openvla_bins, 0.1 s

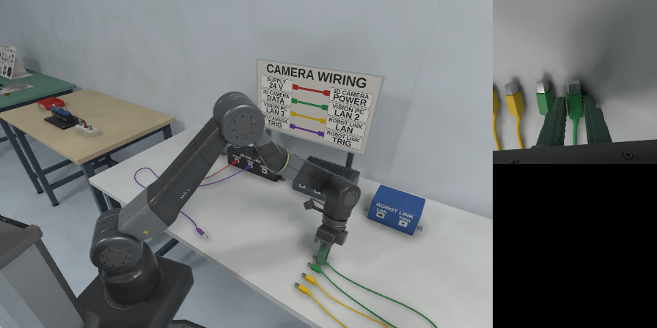R 231 287 853, -16 93 34, 61 -18 78, 18. Base. Camera 727, -2 -84 -54

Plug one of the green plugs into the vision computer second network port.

127 129 127 137 132 122 26 128 128 128
